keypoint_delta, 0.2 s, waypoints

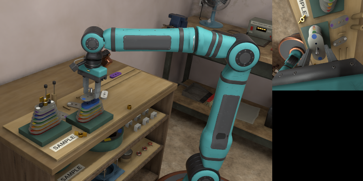R -114 629 1137, 0 100 0, -83 0 56, 46. Camera 772, 5 47 88, 99 -10 0

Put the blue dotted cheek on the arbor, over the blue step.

R507463532493500504505500497
